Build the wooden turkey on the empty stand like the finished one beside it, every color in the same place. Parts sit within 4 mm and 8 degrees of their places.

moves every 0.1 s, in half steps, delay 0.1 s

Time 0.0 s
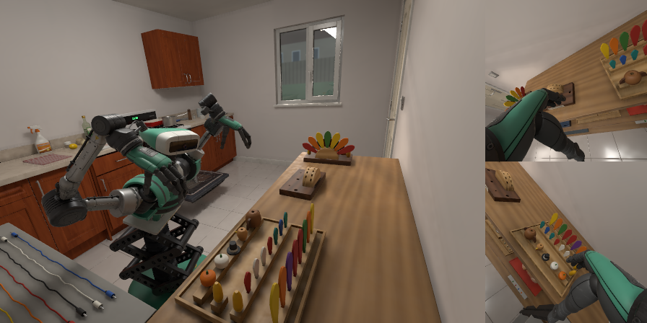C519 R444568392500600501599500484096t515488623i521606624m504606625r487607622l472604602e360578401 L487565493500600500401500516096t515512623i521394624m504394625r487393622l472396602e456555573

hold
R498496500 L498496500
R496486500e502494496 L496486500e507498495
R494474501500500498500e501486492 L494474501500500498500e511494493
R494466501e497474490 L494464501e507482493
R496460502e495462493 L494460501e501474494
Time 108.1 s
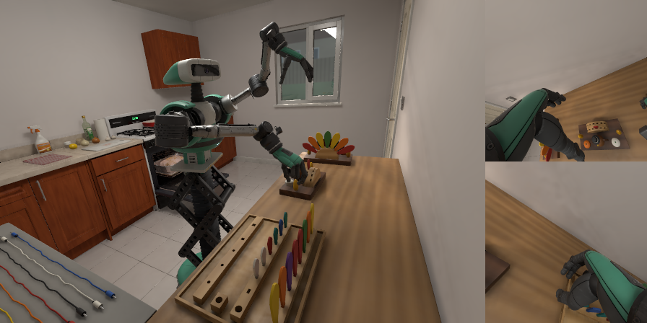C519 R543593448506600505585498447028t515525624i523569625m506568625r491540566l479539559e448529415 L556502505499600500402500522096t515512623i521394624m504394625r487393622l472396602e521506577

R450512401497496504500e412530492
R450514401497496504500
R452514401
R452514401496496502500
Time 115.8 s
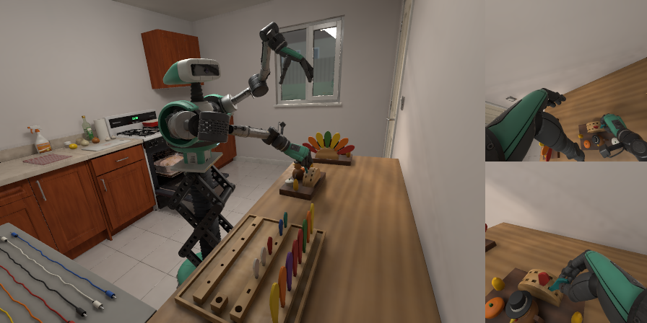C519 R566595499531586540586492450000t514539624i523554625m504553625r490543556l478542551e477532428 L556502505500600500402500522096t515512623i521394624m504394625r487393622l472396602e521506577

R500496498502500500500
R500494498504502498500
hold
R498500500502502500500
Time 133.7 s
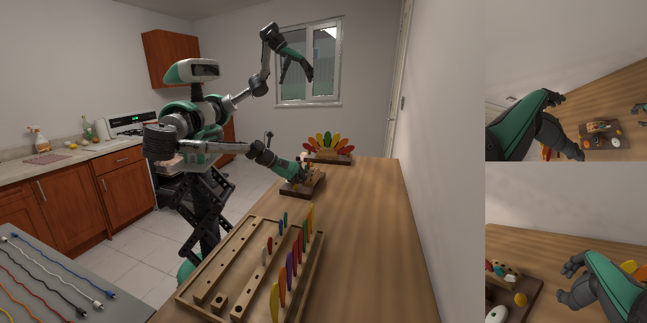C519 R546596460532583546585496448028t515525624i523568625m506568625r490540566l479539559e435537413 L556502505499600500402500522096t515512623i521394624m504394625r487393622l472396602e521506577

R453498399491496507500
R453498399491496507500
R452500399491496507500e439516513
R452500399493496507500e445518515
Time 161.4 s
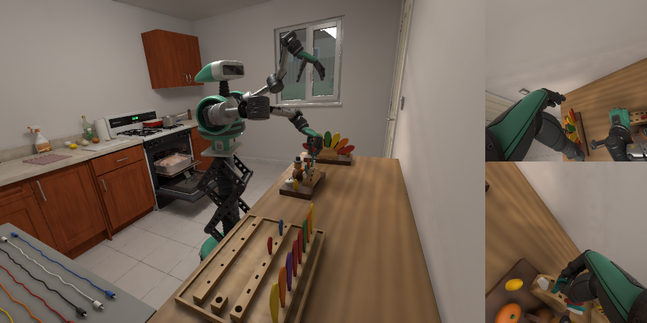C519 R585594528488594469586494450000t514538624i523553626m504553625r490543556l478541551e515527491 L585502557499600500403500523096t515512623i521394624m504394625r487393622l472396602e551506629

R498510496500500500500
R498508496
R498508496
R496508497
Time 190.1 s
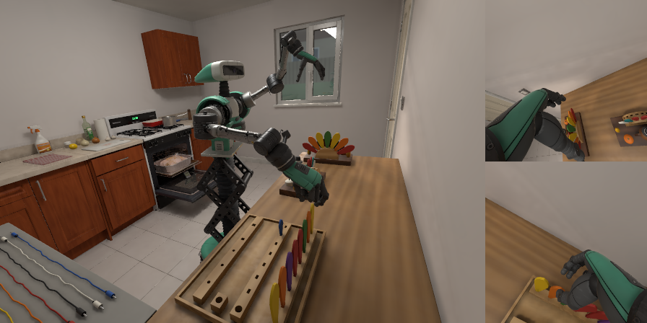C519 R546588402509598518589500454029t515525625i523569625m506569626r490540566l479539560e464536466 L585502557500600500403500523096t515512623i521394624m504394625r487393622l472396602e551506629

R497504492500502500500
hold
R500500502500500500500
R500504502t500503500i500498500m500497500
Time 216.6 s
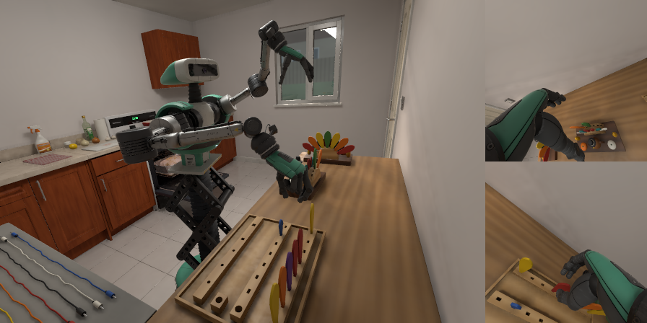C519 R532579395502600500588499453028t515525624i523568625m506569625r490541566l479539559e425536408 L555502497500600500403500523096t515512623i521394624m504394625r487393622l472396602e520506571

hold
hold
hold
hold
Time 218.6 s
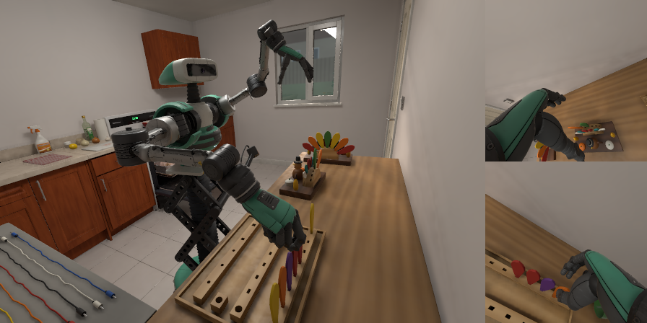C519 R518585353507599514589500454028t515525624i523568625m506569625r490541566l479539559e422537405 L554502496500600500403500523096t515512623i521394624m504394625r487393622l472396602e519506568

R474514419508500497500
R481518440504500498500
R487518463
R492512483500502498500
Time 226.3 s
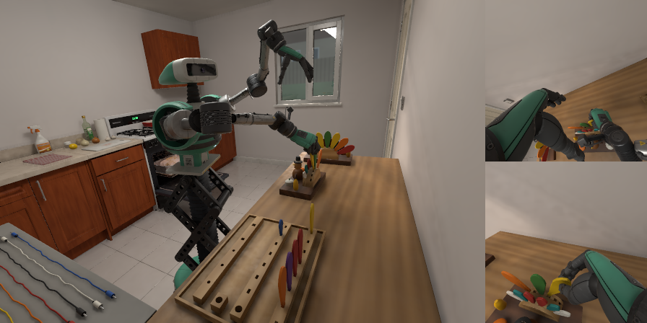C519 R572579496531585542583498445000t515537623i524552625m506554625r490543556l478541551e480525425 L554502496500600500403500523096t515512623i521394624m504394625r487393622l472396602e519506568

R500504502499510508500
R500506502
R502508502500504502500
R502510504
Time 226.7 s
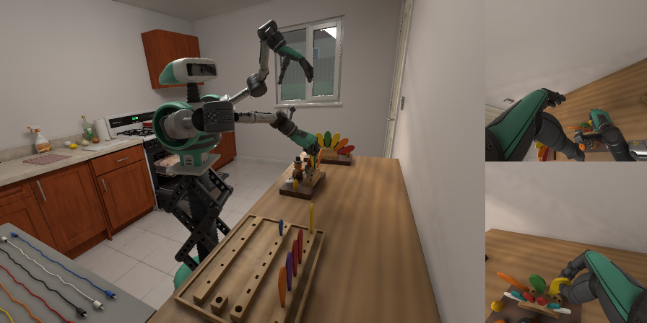C519 R572581496529587541580501440000t515537623i524552625m506554625r490543556l478541551e482524428 L554502496500600500403500523096t515512623i521394624m504394625r487393622l472396602e519506568

R502510504
R500510504
R500508504
R500510504
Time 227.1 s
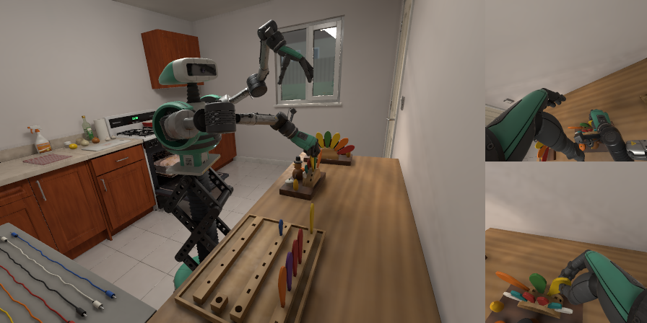C519 R573583497530587540580501440000t515537623i524552625m506554625r490543556l478541551e483525428 L554502496500600500403500523096t515512623i521394624m504394625r487393622l472396602e519506568

R500510502
R502510502
R502508504
R500508504t505523490m499490495
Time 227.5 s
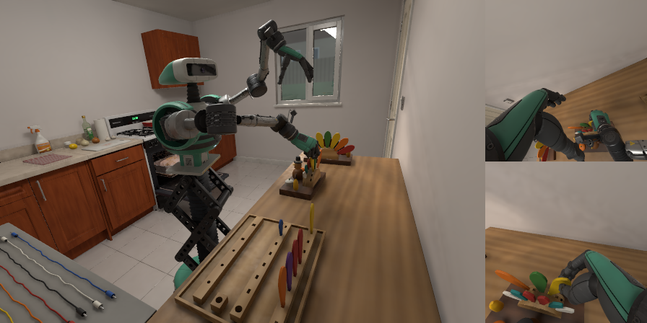C519 R573585497530587540580501440000t515537623i524552625m506554625r490543556l478541551e483527429 L554502496500600500403500523096t515512623i521394624m504394625r487393622l472396602e519506568

R500508504
R502510504
R502510502
hold
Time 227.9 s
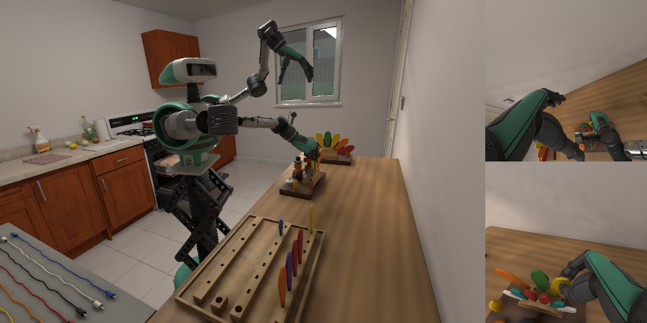C519 R574587498529587540580501440000t515537623i524552625m506553625r490543556l478541551e484528430 L554502496500600500403500523096t515512623i521394624m504394625r487393622l472396602e519506568

hold
hold
Rt503517494i498490496m500493497
R500498500t501506498i499497499m500497499
Rt500499500i500501500m500501500
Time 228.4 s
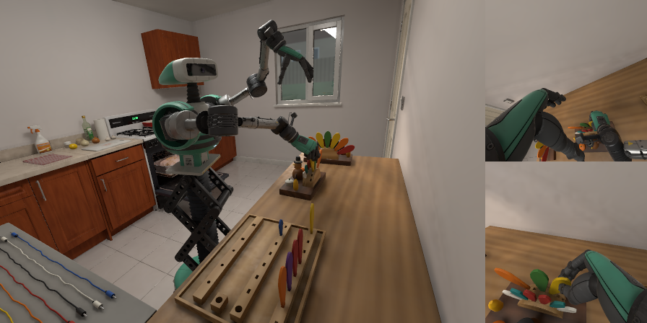C519 R574587498530587540580501440001t515537624i524552625m506554625r490543556l478541551e484528430 L554502496500600500403500523096t515512623i521394624m504394625r487393622l472396602e519506568

Rt500499500i499501500
Rt500499500i500502500m500502500
Rt500498500i500502500m500502500
R498496500t500495500i500507500m500507500r500499501l500499501
R498492498t500489500i500512499m500512500r500499502l501498503e496490497
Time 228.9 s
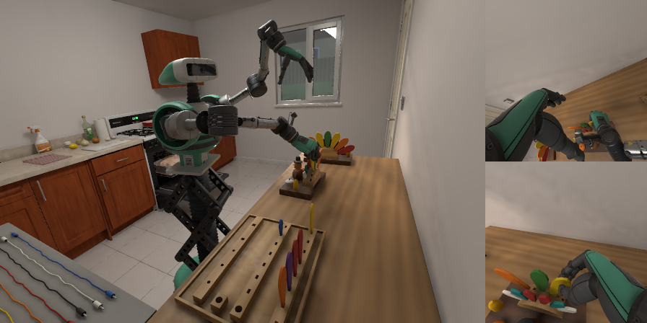C519 R574587498530587540580501440006t515534624i524555626m506556625r490543556l478541551e484528430 L554502496499600500403500523096t515512623i521394624m504394625r487393622l472396602e519506568

R495480495t500492500i500512500r500498506l501498505e493486495
R495468491r500499504e489484489
R492458487e482480486
R490454483r500498503l500501503e480478484
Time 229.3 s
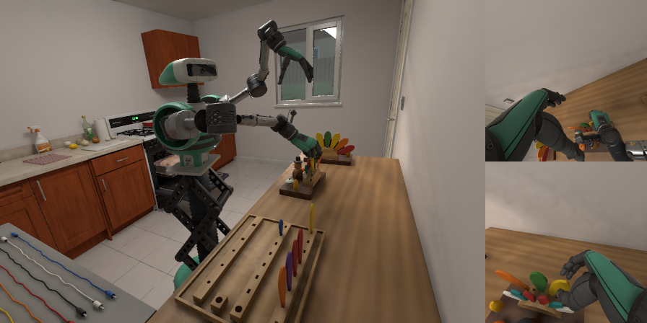C519 R573584497530587540580501439027t515525624i524567625m506567625r490541561l479539555e483526429 L554502496499600500403500523096t515512623i521394624m504394625r487393622l472396602e519506568

R484462466498498500500r500498503l500500504e471486475
R478472448496498502500r500499503l500500503e460486467
R469490425495498505500
R467496409493496505500r500501501
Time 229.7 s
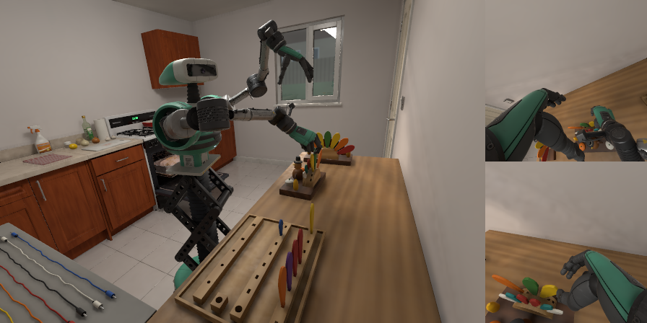C519 R570576490529587539580501440028t515525624i524568626m506568625r490539564l478539559e477522424 L554502496499600500403499523096t515512623i521394624m504394625r487393622l472396602e519506568

R464506402491496507500r500501501
R462508400491496507500r500501501e430506458
R462508400491496505500e429508462
R464508402491498505500r500500501e429514466
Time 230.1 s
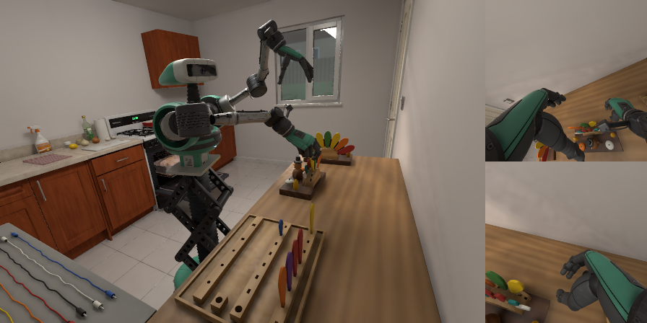C519 R562576469524591535581500442028t515525624i524568626m506568625r490540565l478539559e463524414 L554502496499600500403500523096t515512623i521394624m504394625r487393622l472396602e519506568

R462510402491498507500e432518472
R462510402491496507500e435518478
R464506400491496505500e431516480
R464508400491496505500e438518485
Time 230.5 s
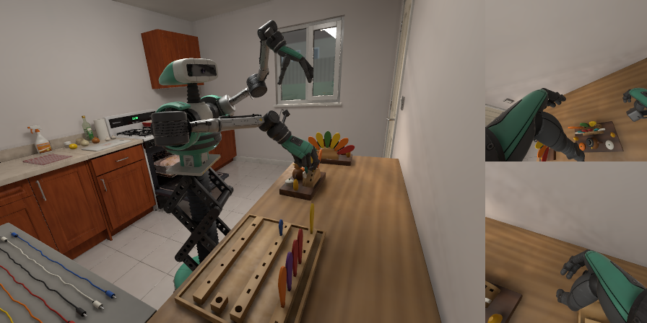C519 R554578448520594529583500444028t515525624i524568626m506568625r490540566l478539559e448527407 L554502496499600500403500523096t515512623i521394624m504394625r487393622l472396602e519506568

R464508402491498505500e442520489
R464508402491498507500e447518492
R464508402491496507500
R464508400491496505500
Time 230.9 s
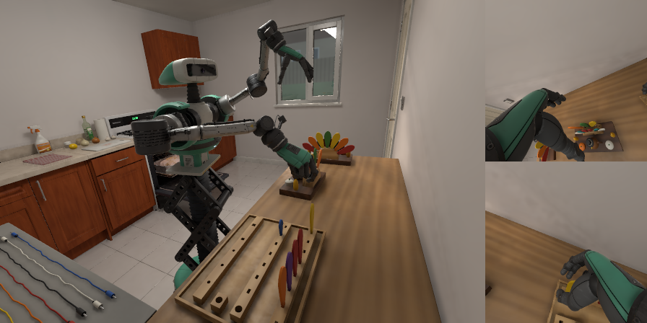C519 R547580427516596523584499446028t515525624i524568626m506568625r490540566l478539559e435531405 L554502496500600500403500523096t515512623i521394624m504394625r487393622l472396602e519506568

R464508400491498505500
R462508402491498505500
R462508402491496507500
R464508402491496507500
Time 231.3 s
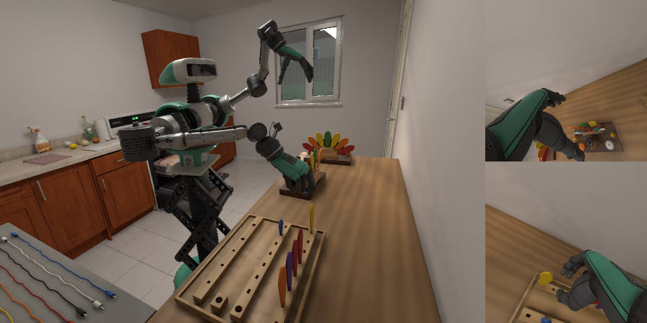C519 R539582405512598517585499448028t515525624i524568626m506568625r490540566l478539559e426535404 L554502496499600500403500523096t515512623i521394624m504394625r487393622l472396602e519506568

R464508402491496505500
R464508402491496505500
R464508400491498505500
R464508400491498505500
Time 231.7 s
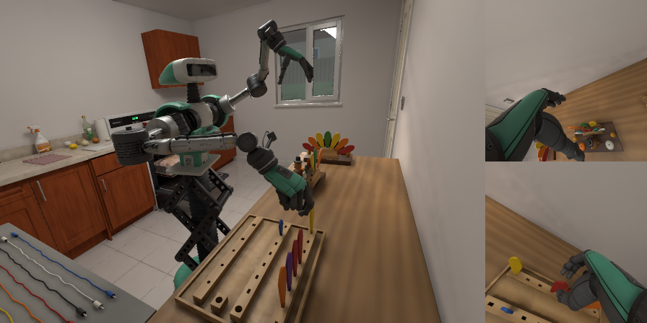C519 R531584384507599511587500450028t515525624i524568626m506568625r490540566l478539559e422536405 L554502496499600500403500523096t515512623i521394624m504394625r487393622l472396602e519506568

R464508400491496505500
R464508402491496505500
R464510406491498505500
R467512413491498505500
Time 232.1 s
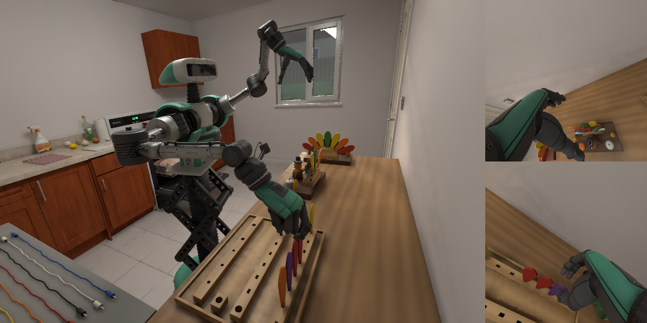C519 R523586362503600505588500452028t515525624i524568626m506568625r490540566l478539559e422537405 L554502496500600500403500523096t515512623i521394624m504394625r487393622l472396602e519506568

R478516436
R485520461496498502500
R494514485
R498504496498500500500
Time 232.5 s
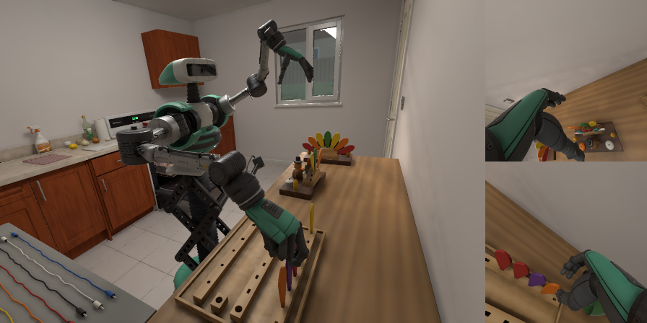C519 R518589348500600501588501453028t515525624i524568626m506568625r490540566l478539559e425536405 L554502496500600500403500523096t515512623i521394624m504394625r487393622l472396602e519506568

hold
hold
R500500500
hold
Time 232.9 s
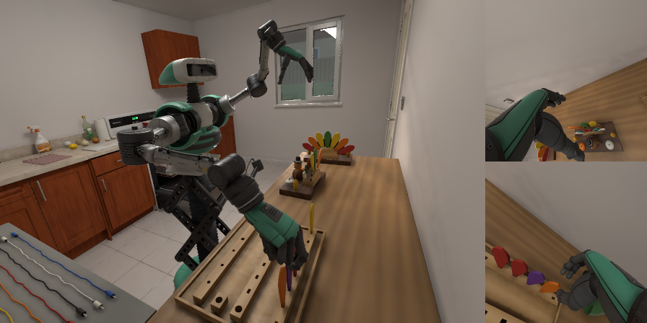C519 R517590348500600500588500453028t515525624i524568626m506568625r490540566l478539559e425536405 L554502496500600500403500523096t515512623i521394624m504394625r487393622l472396602e519506568

R500508500t500504501i500494500m500495500
R500522502498500500500
R500536502t500504500i500494500m501495500
R500542500t500505500i500494500m501495500
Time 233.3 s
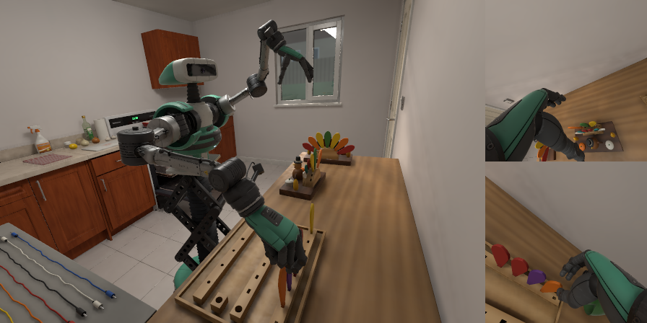C519 R518593348500600499589500453020t515528625i524563626m506564625r490540566l478539559e426537404 L554502496500600500403500523096t515512623i521394624m504394625r487393622l472396602e519506568

R502538500t500505500i500494500m500495500
R500530500t500504500i500494500m500495500
R500516500t500505500i500493500m500495500
R500506500t500505500i500494500m500495500
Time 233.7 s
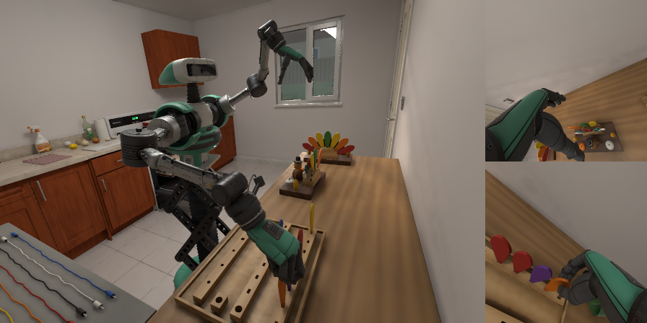C519 R518601348499600499589500454009t515533625i524556626m506558625r490540566l478539559e427538404 L554502496500600500403500523096t515512623i521394624m504394625r487393622l472396602e519506568

Rt500505500i500495499m500495500
Rt500502500m500499500
Rt501511496i498493497m499496497r500500499l501500499
Rt502521491i497490496m499492495r500500497l501500497
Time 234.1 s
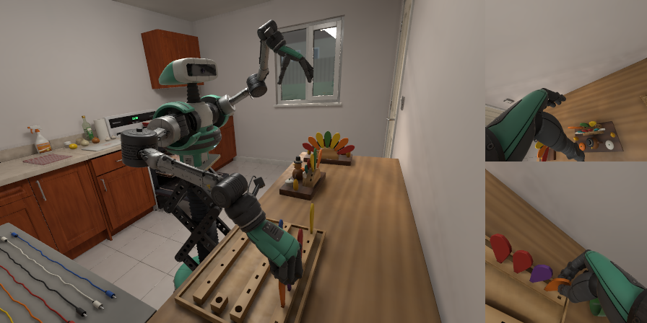C519 R518601348500600499589500453003t515535625i525552626m507554626r490540566l478539559e427538404 L554502496500600500403500523096t515512623i521394624m504394625r487393622l472396602e519506568

Rt503527488i496487494m499489493
Rt504525489m499490494r500500497
R500488502i496486494m499489494r500500497l501500498
R500472502t504525489m499489495l501501498
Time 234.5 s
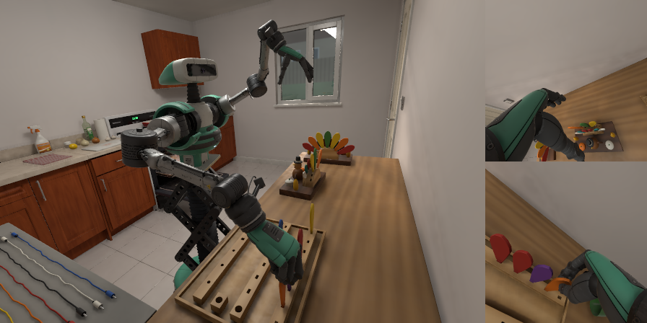C519 R518601348500600499589500453000t515537624i524552626m506554624r490540563l479539556e427538404 L554502496499600500403500523096t515512623i521394624m504394625r487393622l472396602e519506568

R500452500r500500497l500500498
R498440500r500500497l500500498
R498424502
R498408502500498500500r500501498l500501498
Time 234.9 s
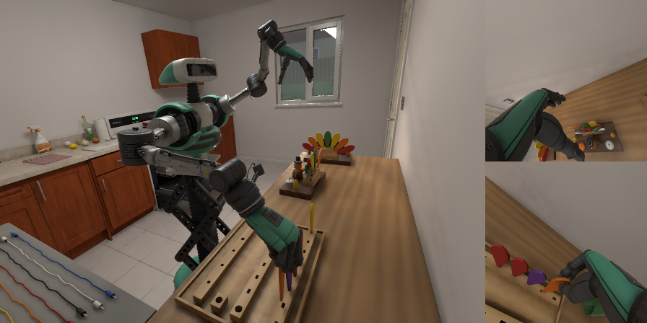C519 R518591348500600499588500453000t515537624i525551626m505554625r490540559l479540554e425537404 L554502496499600500403500523096t515512623i521394624m504394625r487393622l472396602e519506568

R503396508
R506392517502500498500
R513398539506500497500r500501499l500501499
R518414562509502495500
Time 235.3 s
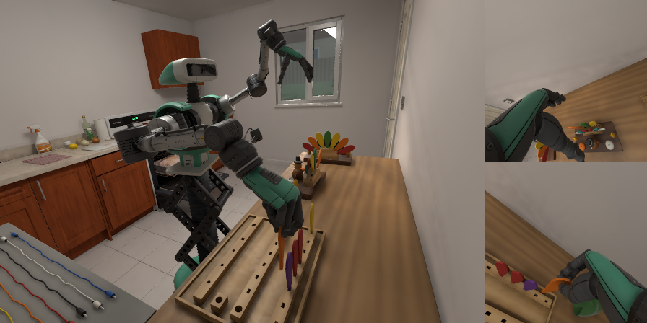C519 R519569350501600500589499454000t515537624i525551626m505554625r490541558l479541552e425535405 L554502496499600500403500523096t515512623i521394624m504394625r487393622l472396602e519506568

R526440583511502493500
R530468597513502492500m500489494r499501499
R533486603515500492500
R535498605515502492500
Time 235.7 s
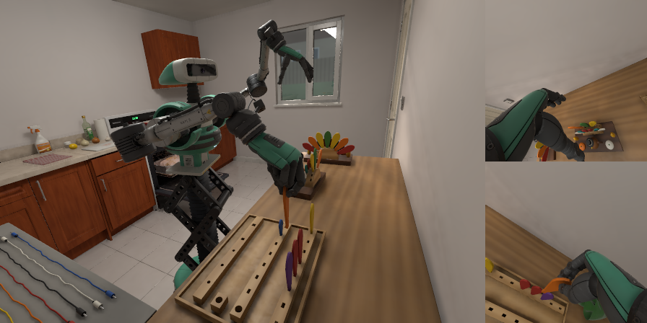C519 R524558369506599508588498452000t515537624i525551626m506554625r490542557l478541551e424534405 L554502496499600500403500523096t515512623i521394624m504394625r487393622l472396602e519506568

R535500607515502490500
R535502607515502490500
R533500607517500490500
R533500607517500492500
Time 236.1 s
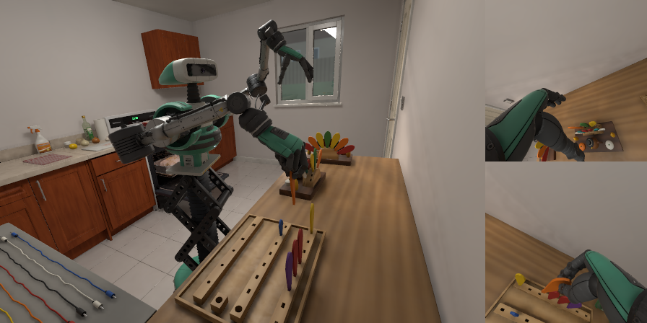C519 R532558391514597518587497451000t515537624i525551625m507554625r490542556l478541551e422534405 L554502496499600500403500523096t515512623i521394624m504394625r487393622l472396602e519506568

R535500607515502492500
R535500607515502490500i494486494r500501499
R535500607515502490500e518488500 Le500500498
R535500607515502490500
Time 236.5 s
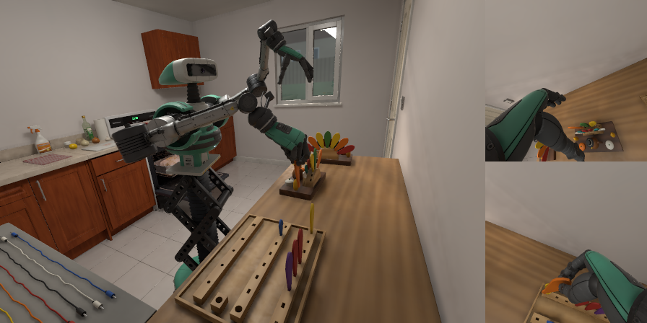C519 R540559414520594529586497450000t514538624i522552626m507554625r490542556l478541551e424534405 L554502496500600500403500523096t515512623i521394624m504394625r487393622l472396602e519506568

R535496607515502490500
R533504607515502492500
R533500607515502490500
R535500605515502490500
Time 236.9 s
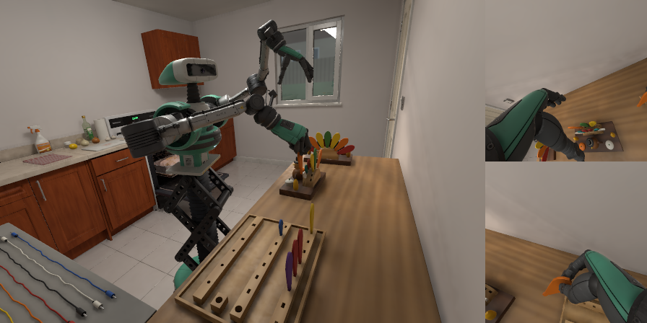C519 R547558437526589538585497448000t514538624i520553626m507553625r490543556l478541551e431531405 L554502496500600500403500523096t515512623i521394624m504394625r487393622l472396602e519506568

R535500607515502490500
R535504607515502490500e556482509
R535512605515502490500
R532524601515502490500
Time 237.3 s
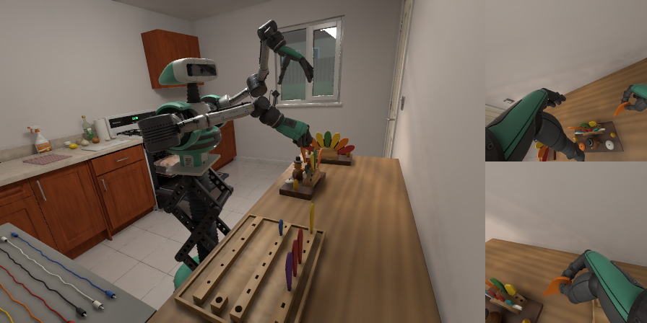C519 R555559460533582547585496447000t514538624i520553626m507553625r490543556l478541551e442529406 L554502496500600500403500523096t515512623i521394624m504394625r487393622l472396602e519506568

R526552581511502493500
R518580550507502495500
R516598534504500498500e535528510
R520596536502500498500t503524490e544528515
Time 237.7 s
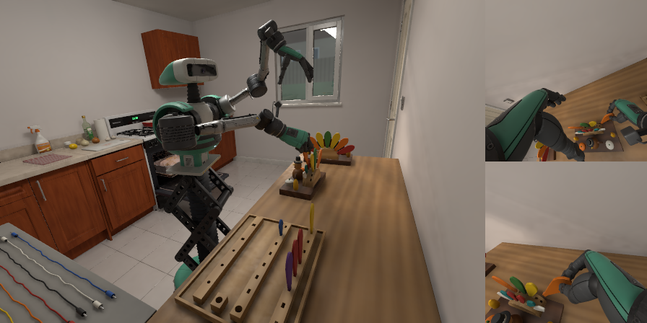C519 R560572476537577552584497446000t515538624i520553626m507553625r490543556l478541551e454530409 L554502496500600500403500523096t515512623i521394624m504394625r487393622l472396602e519506568

R525578539e549524518
R522556534
R515530522
hold
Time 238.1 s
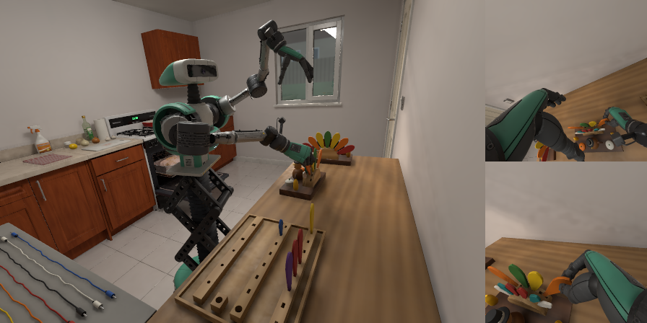C519 R564587483537577553584496446000t514538624i520553626m507553625r490543556l478541551e463535413 L554502496499600500403500523096t515512623i521394624m504394625r487393622l472396602e519506568

R498502500
hold
hold
R502500502
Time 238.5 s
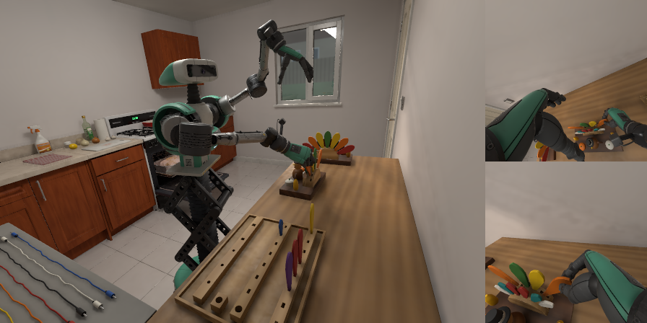C519 R564587484537577553584496446000t514538624i520553626m507553625r490543556l478541551e465536413 L553502496500600500403500523096t515512623i521394624m504394625r487393622l472396602e519506568

R502500504500502498500t502524490
R502502504502502496500
R500502504501502494500
R500502504501502494500
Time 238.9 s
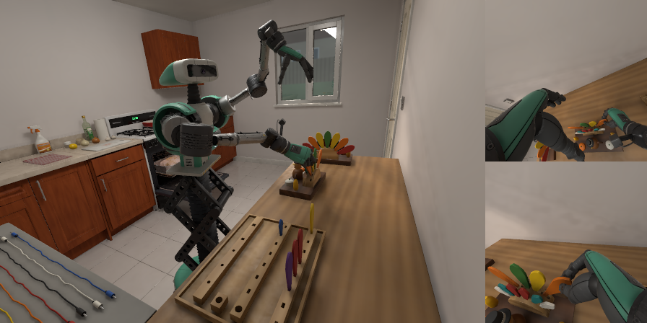C519 R565588484539576553583495445000t514538624i520553626m507553625r490543556l478541551e465537413 L554502496499600500403500523096t515512623i521394624m504394625r487393622l472396602e519506568

R500502504502504496500
R503502506502502496500
R503504506
R503506506
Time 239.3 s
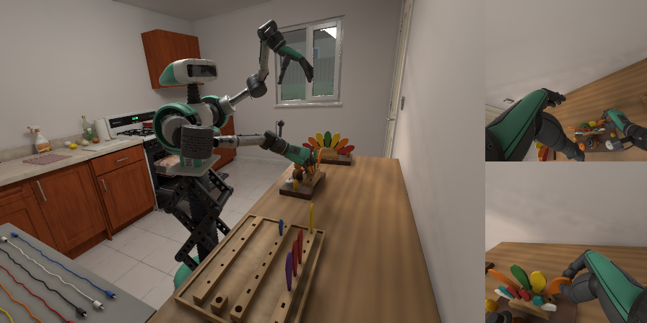C519 R566588485542574552582493444000t514538624i520553626m507553625r490543556l478541551e466539414 L554502496500600500403500523096t515512623i521394624m504394625r487393622l472396602e519506568

R503508506
R503508506
R505508505
R505508505
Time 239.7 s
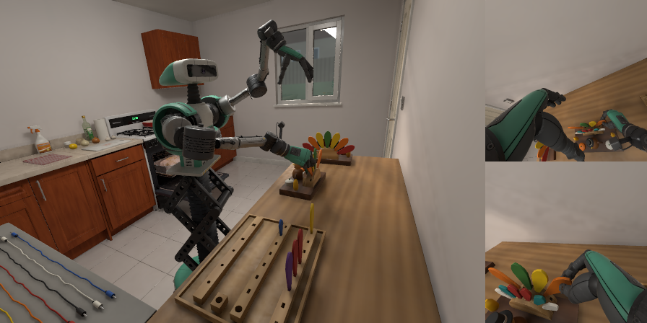C519 R566590486543574553582493444000t514538624i520553626m507553625r490543556l478541551e467540414 L554502496500600500403500523096t515512623i521394624m504394625r487393622l472396602e519506568

R503508508
R503508506t501524490i500484493
R503506506
R503506506i499486494
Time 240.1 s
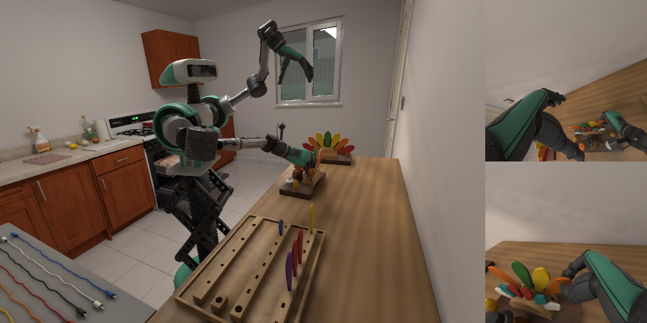C519 R567592487542574553582493444000t514537624i523552626m507553625r490543556l478541551e468541415 L554502496500600500403500523096t515512623i521394624m504394625r487393622l472396602e519506568

R503508508i497490496
R500500500
hold
Rt502524490i497488495
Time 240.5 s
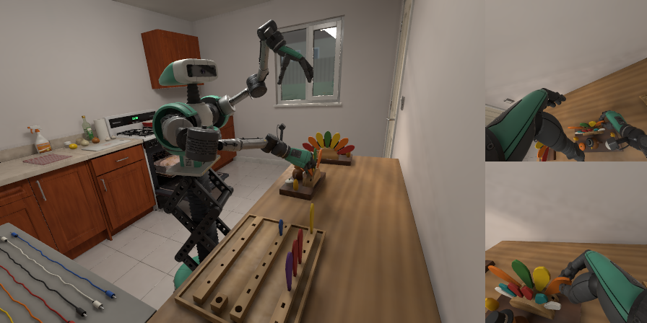C519 R567592488542574553582493444000t514537624i524552626m507553625r490543556l478541551e469541416 L554502496500600500403500523096t515512623i521394624m504394625r487393622l472396602e519506568

hold
R498498500
hold
hold
R500502500504504502500
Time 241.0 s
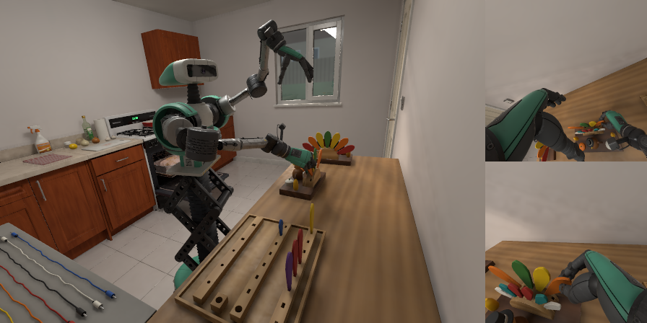C519 R567592488542574553582493444000t514537624i524552626m507553625r490543556l478541551e468541415 L554502496500600500403500523096t515512623i521394624m504394625r487393622l472396602e519506568

R498508502508510503500
R498512504
R503510506
R504506503502502500500
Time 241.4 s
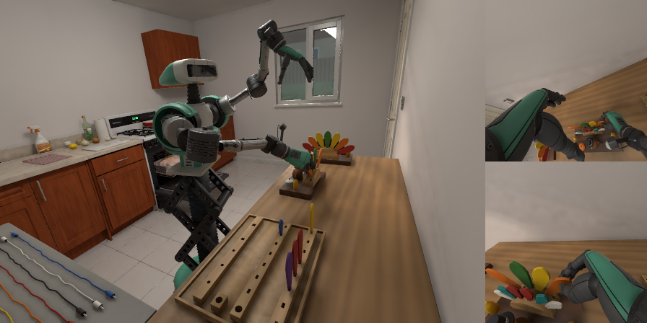C519 R567594488544572553580496440000t514537624i524552626m507553625r490543556l478541551e469543416 L554502496500600500403500523096t515512623i521394624m504394625r487393622l472396602e519506568

hold
R498502502500500500500
hold
R500500502t503523490
